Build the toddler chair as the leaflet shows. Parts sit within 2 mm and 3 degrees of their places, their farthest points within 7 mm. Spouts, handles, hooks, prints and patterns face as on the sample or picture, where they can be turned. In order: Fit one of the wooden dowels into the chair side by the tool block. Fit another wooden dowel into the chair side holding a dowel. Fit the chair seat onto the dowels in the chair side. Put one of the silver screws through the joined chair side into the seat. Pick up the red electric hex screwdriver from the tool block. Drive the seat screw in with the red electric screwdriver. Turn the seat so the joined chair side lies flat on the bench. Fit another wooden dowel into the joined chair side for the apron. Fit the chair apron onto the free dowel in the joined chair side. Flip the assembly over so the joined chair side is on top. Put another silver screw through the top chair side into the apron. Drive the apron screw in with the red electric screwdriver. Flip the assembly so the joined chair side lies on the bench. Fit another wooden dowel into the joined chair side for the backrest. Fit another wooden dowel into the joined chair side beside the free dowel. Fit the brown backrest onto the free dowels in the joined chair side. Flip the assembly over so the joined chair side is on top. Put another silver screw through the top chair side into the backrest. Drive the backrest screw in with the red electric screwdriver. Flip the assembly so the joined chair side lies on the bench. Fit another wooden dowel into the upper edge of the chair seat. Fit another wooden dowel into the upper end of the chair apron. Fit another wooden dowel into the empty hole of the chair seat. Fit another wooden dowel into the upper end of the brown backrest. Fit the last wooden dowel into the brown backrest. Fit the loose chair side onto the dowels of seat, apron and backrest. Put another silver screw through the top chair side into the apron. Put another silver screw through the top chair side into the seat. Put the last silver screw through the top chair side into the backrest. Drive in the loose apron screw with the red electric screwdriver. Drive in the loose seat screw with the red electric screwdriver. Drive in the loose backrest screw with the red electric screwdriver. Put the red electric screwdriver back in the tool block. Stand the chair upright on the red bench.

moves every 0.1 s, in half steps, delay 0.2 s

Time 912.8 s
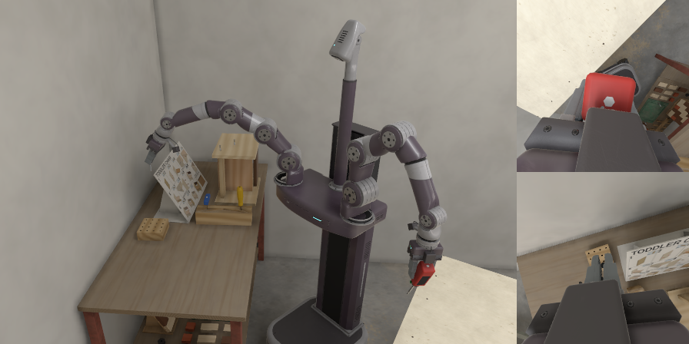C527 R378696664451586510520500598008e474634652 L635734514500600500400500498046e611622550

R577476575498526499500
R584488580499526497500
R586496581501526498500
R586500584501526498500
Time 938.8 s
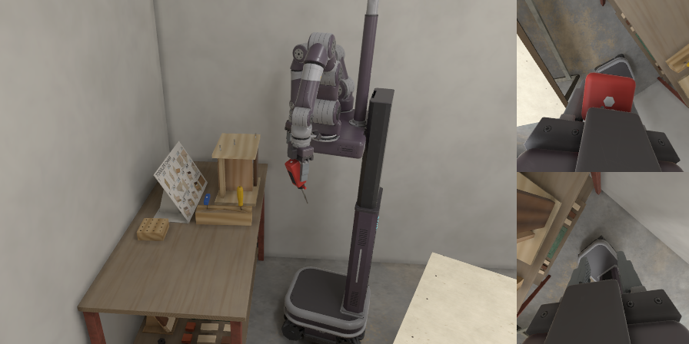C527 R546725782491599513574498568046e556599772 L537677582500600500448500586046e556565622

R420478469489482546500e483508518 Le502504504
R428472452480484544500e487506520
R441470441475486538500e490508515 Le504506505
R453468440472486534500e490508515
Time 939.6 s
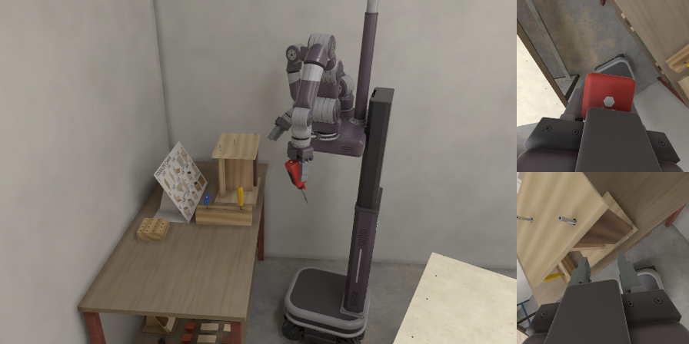C527 R517715768438578491546546576046e549601778 L537677582500600500448500586046e556565622

R498492492495498504500
hold
hold
hold
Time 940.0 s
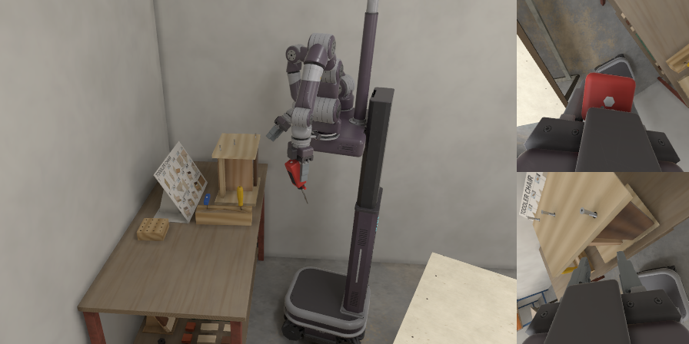C527 R515712763433572481540556572046e548601779 L537677582500600500448500586046e556565622

hold
R503500502
R506500502
hold
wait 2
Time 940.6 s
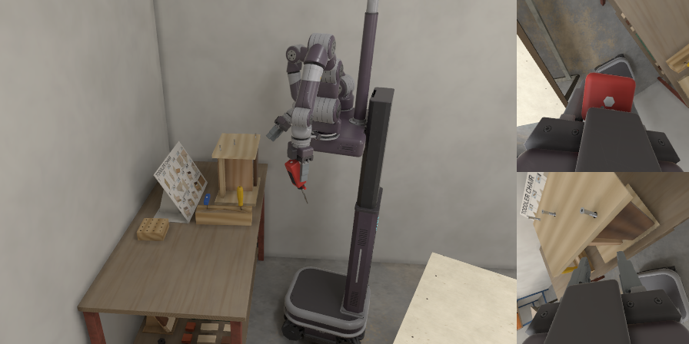C527 R515712763433572481540556572046e549602779 L537677582500600500448500586046e556565622

R499500494495500504500
R497502486486500507500
R495506475474500514500
R490510465464502522500
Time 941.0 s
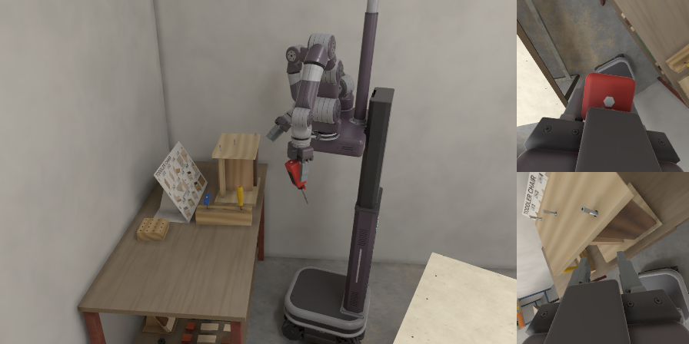C527 R515712762432570479539559571046e549602780 L537677582500600500448500586046e556565622

R487512455453502527500
R487512448447502532500
R486512445443502534500
R488510446443502534500
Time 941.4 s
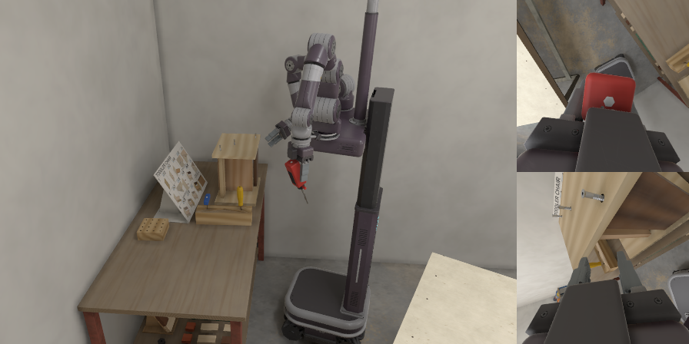C527 R513714755423553464530579553046e548616785 L537677582500600500448500586046e556565622

R490508453448502531500
R494506462457502524500
R497502472469500518500
R499500483481500511500
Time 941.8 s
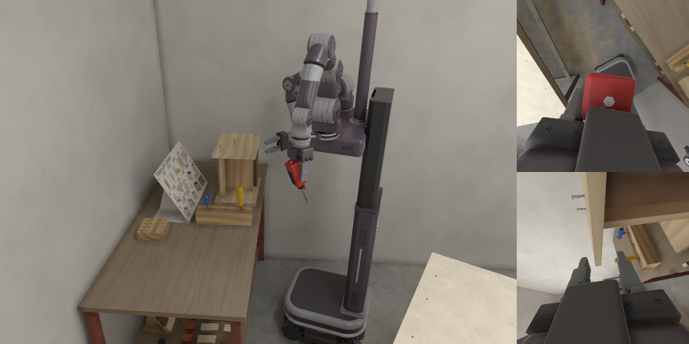C527 R509716743414512451507599512046e546641785 L537677582500600500448500586046e556565622

R502500494
hold
R502500501499500502500
hold
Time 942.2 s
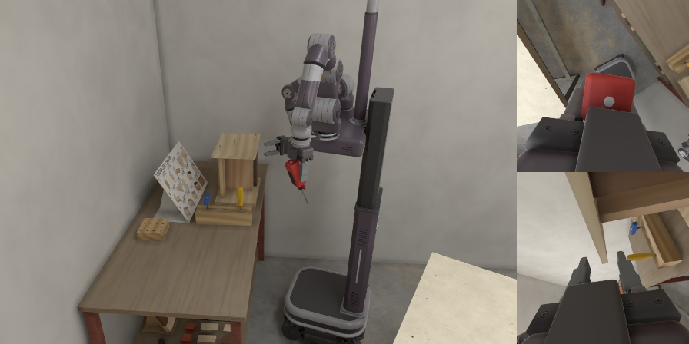C527 R508717740413501450501600500046e545651781 L537677582500600500448500586046e556565622

hold
R497496498
R488494492
R476494486
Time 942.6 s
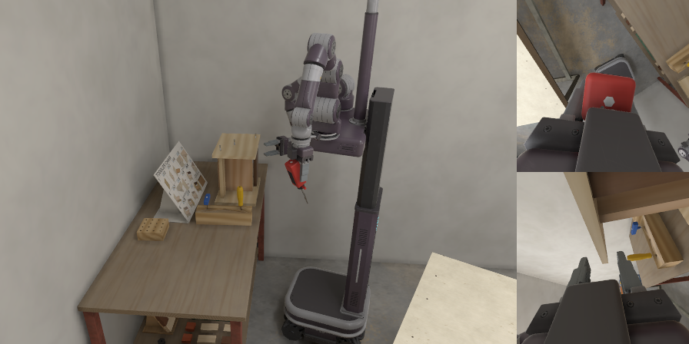C527 R508717740413500450500600500046e545652781 L537677582500600500448500586046e556565622

R464492478
R452494471
R444496468502502501500
R446496469
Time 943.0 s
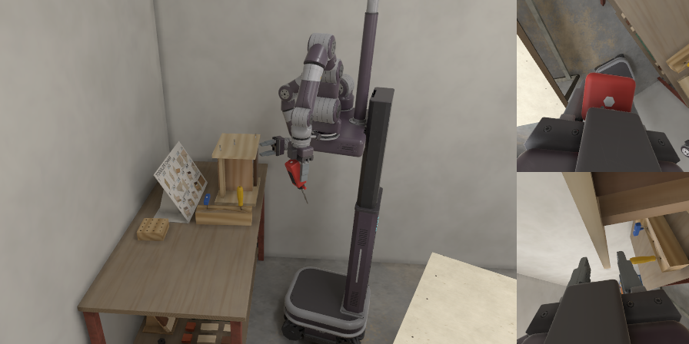C527 R501716736413500450500600500046e540650775 L537677582500600500448500586046e556565622

R453496473
R463498480
R476498486
R488498492
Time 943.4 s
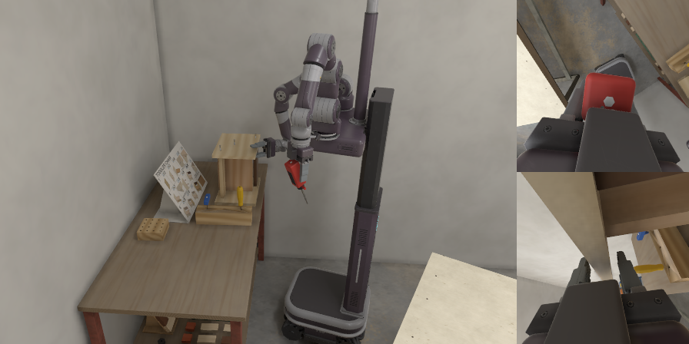C527 R490715729413500450499600501046e533648763 L537677582500600500448500586046e556565622

R495498497
hold
hold
hold
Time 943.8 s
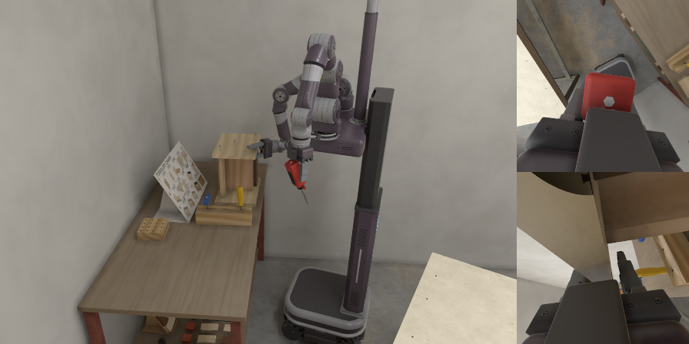C527 R487715727413500451500600501046e531648759 L537677582500600500448500586046e556565622

R502500501500500500460
R502500501500500500460
R502498501500500500460
R501494503500500500478
hold
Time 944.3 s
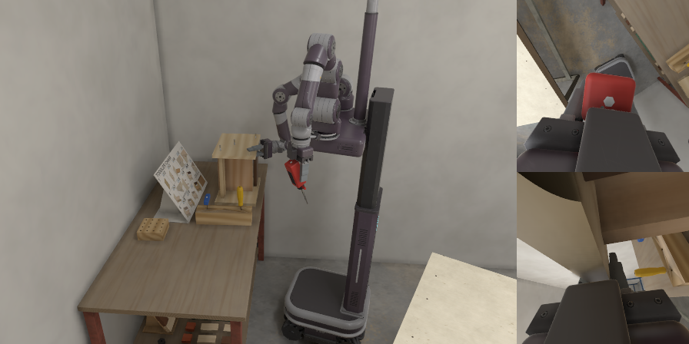C527 R487716727413500451500600501022e531648758 L537677582500600500448500586046e556565622

hold
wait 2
L497494512499502502500
L490494527501504503500
L477492549499508504500
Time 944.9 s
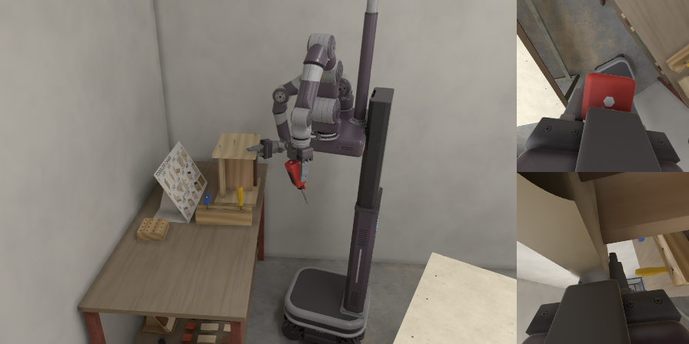C527 R487716727413500451500600499022e531648759 L537677582500600500448500586046e556565622

L465490568498512506500
L456488584499516509500
L449488595501518510500
L448488600501518510500
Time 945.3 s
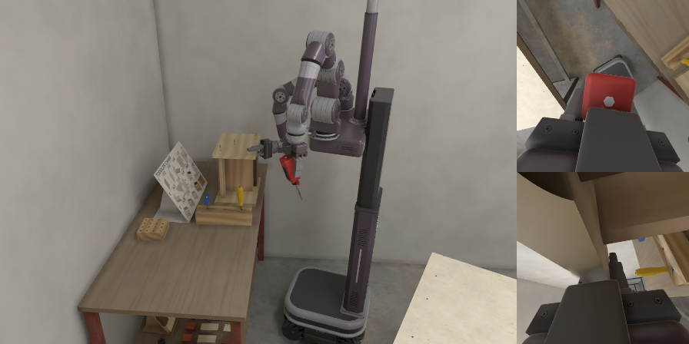C527 R487716727413500451500600499022e531648758 L531676591498600499454500589046e556564629

L448488600502518511500
L448486600503518509500
L445486600501518510500
L445488600501518510500
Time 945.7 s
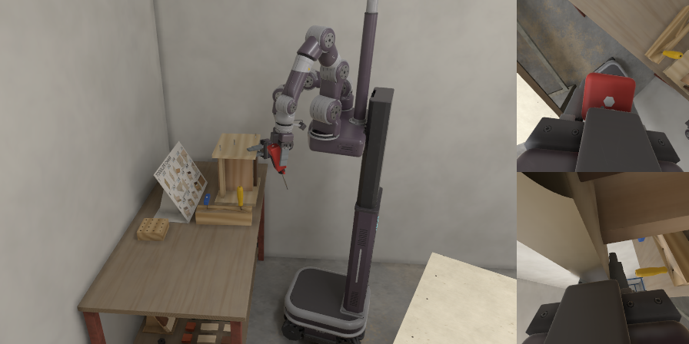C527 R487716727413500451500600499022e531648758 L519674612491600499466498594046e557561639

L445486600502520511500
L445486600502520511500
L444486602502518511500
L444486602503518509500
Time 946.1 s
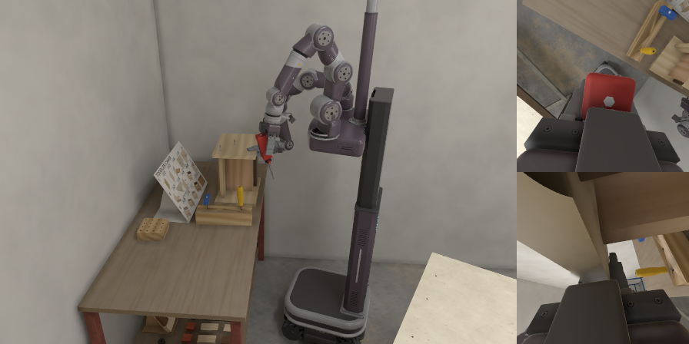C527 R487716727413500451500600499022e531648758 L506672634485599500480497598046e557560645

L444486602503520509500
L444486602502520511500
L444486602501518510500
L444486602501518510500
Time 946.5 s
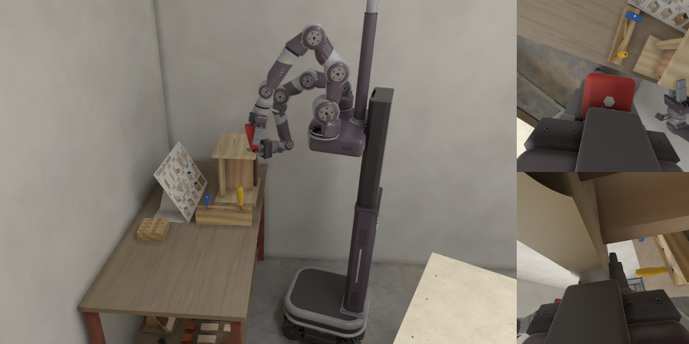C527 R487716727413500451500600499022e531648758 L493670656479598502494497600046e552561650

L444486602502518511500
L444486602502520511500
L444484602501520510500
L444484602501518510500
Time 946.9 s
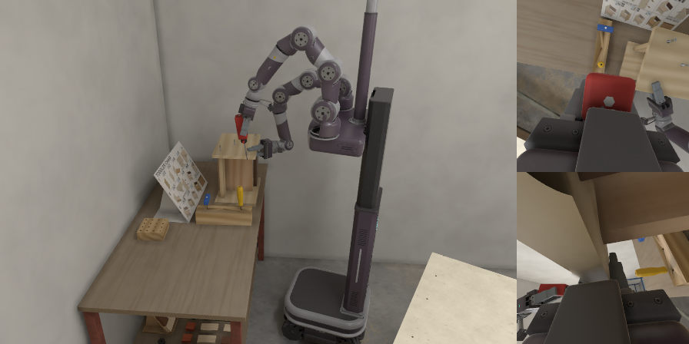C527 R487716727413500451500600499022e531648758 L482668675474596504506497600046e543563658

L444486602501518510500
L444486602501520510500
L445486600502518511500
L450490594502518511500
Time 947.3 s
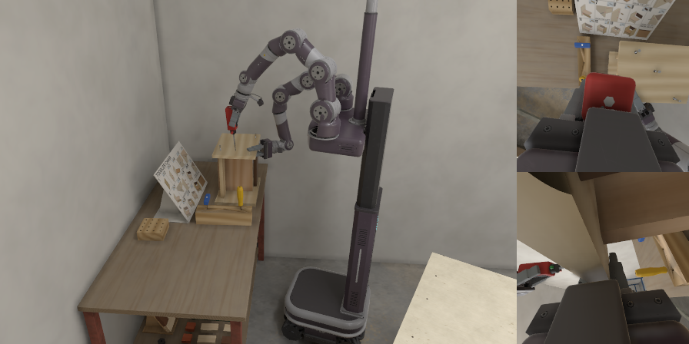C527 R487716727413500451500600499022e531648758 L468666700468595508521499598046e535568668

L455496583501516510500
L465504563500512507500
L478510543501508506500
L490510522
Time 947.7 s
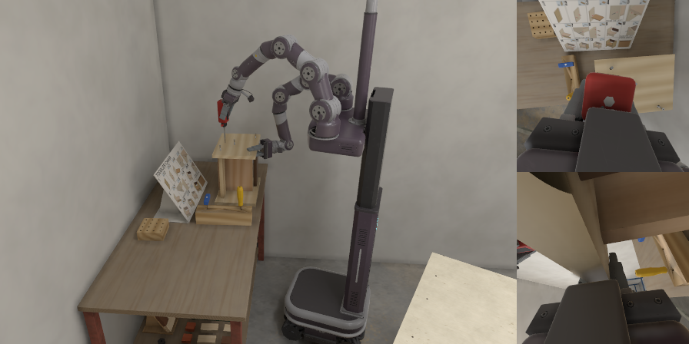C527 R487716727413500451500600499022e531648758 L456665720464592512534501594046e527576678

R502494501 L498508506
hold
hold
hold
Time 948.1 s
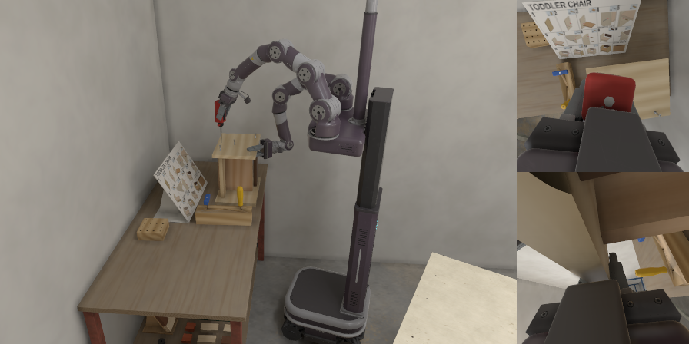C527 R487716727413500451500600499022e531648758 L453668726462592514537501593046e524580682

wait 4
L503496502
L501498506
L501502510
L499502512
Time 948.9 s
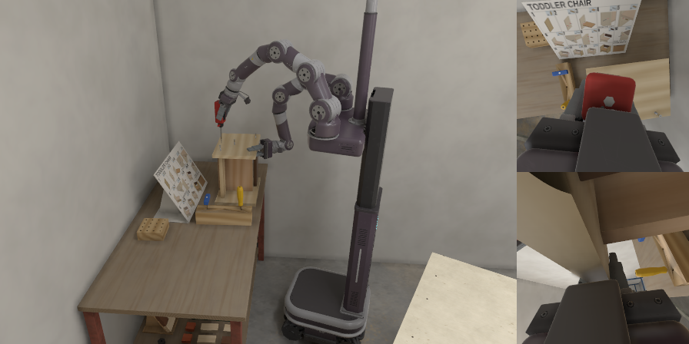C527 R487716727413500451500600499022e531648758 L453668726462592514537501593046e524580682

L501502510
L502500508
hold
hold
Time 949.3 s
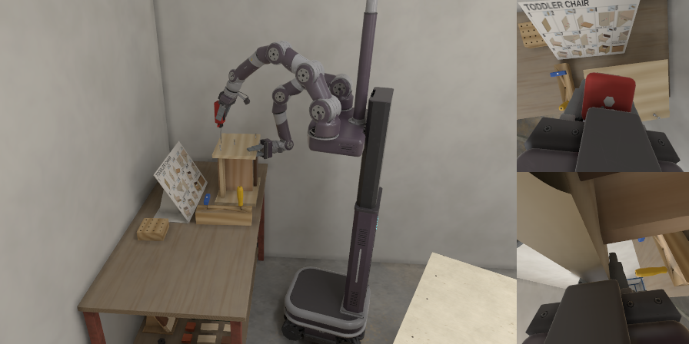C527 R487716727413500451500600499022e531648758 L452670729462592513537501593046e523582684

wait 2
L501498498
L501500498
L500502500
L500502500
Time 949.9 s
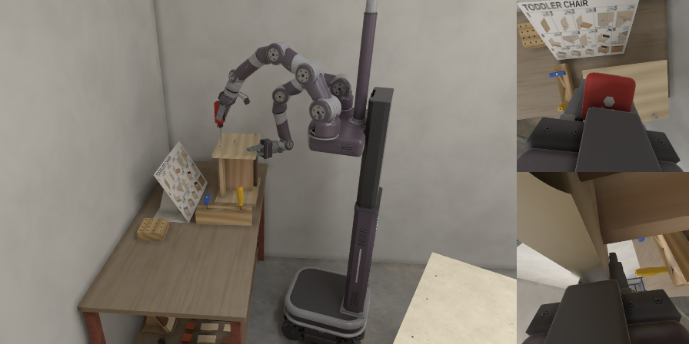C527 R487716727413500451500600499022e531648758 L452670729462592514537501593046e523583684

L498502499
L498502499
L501502498
L503502499
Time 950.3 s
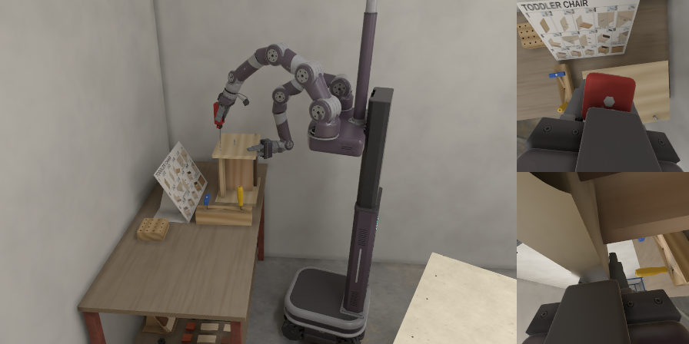C527 R487716727413500451500600499022e531648758 L451671729462592514537501593046e522584685

L504502498
L504502498
L504502498
hold
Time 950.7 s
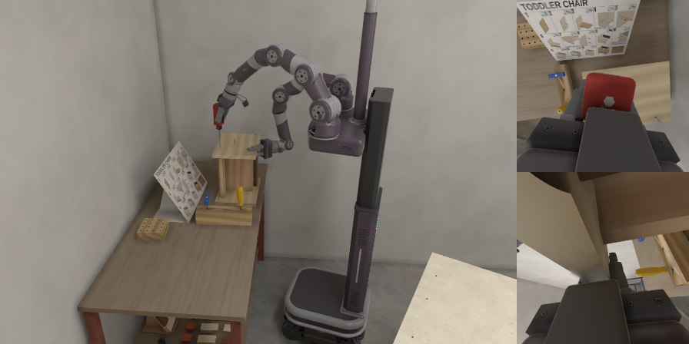C527 R487716727413500451500600499022e531648758 L451673729462592514537501593046e521585685

L503500499
hold
hold
L504502498
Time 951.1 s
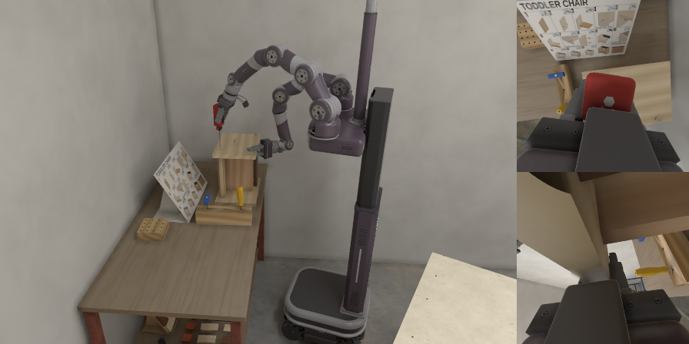C527 R487716727413500451500600499022e531648758 L451674729462592514537501593046e521585685

hold
hold
L503504499
hold
hold
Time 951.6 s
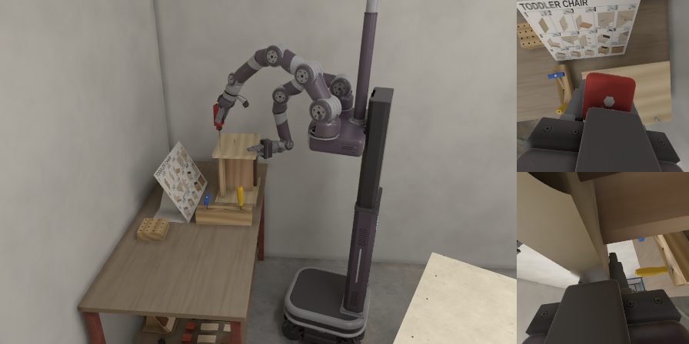C527 R487716727413500451500600499022e531648758 L451674729462591514537501593046e521585685

hold
L503506499
hold
hold
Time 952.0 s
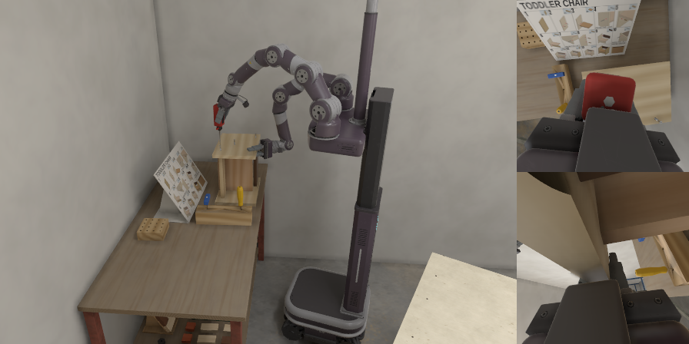C527 R487716727413500451500600499022e531648758 L451674729462591514536501593046e521585685

L501506498
hold
hold
hold
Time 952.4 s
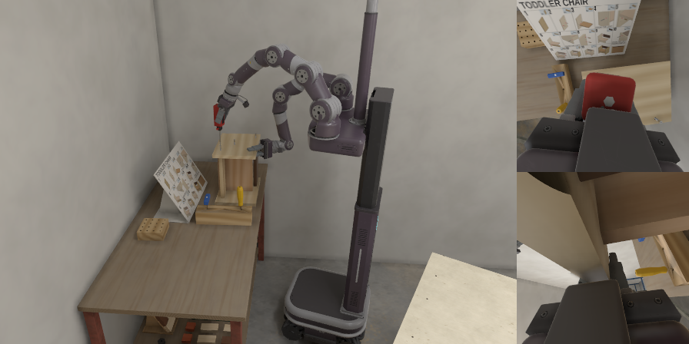C527 R487716727413500451500600499022e531648758 L451674729462592513536501593046e521585685

hold
hold
hold
hold
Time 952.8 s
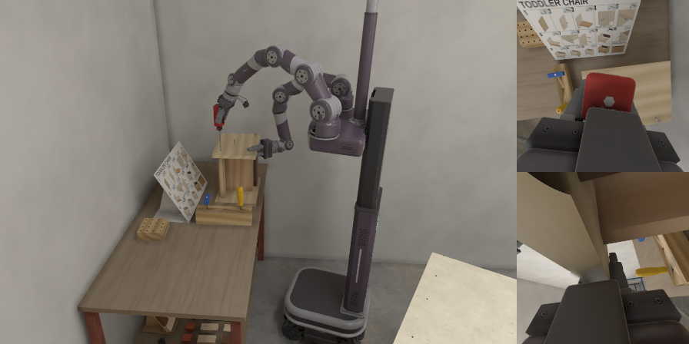C527 R487716727413500451500600499022e531648758 L451674729462592513536501593046e521585685

hold
hold
hold
hold
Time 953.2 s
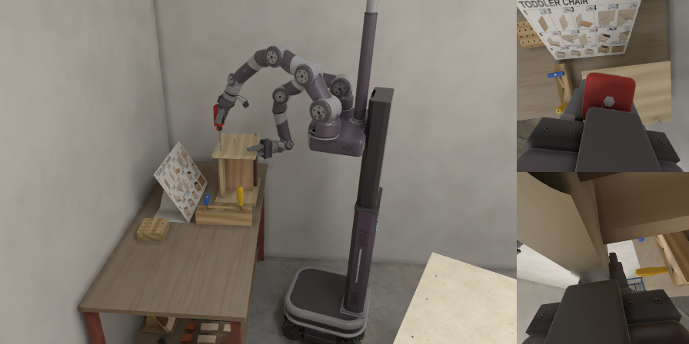C527 R487716727413500451500600499022e531648758 L451674729462592513536501593046e521585685

hold
hold
hold
hold
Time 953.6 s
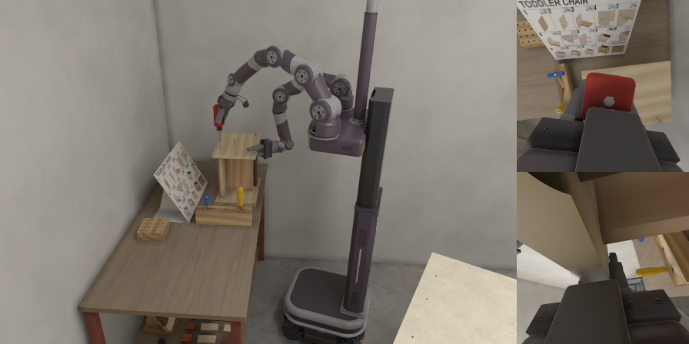C527 R487716727413500451501600499022e531648758 L451674729463592513536501593046e521585685

hold
L501504498
hold
hold
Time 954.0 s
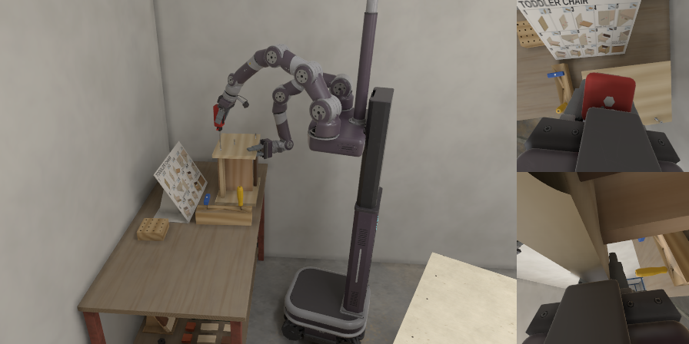C527 R487716727413500451500600499022e531648758 L451674729463592513536501593046e521586685

L501504498
L501506498
hold
hold
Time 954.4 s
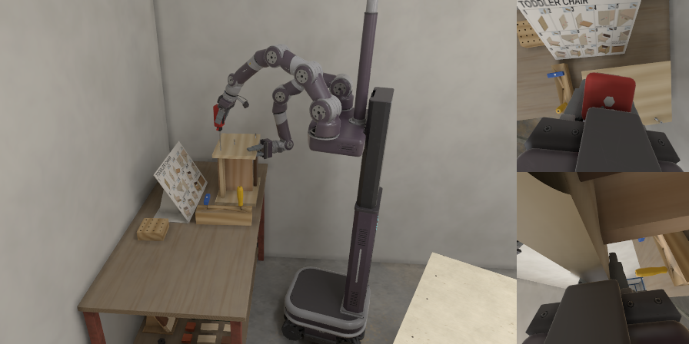C527 R487716727413500451500600499022e531648758 L451674729463592514536501593046e521586685

L501508498
hold
hold
L501508498
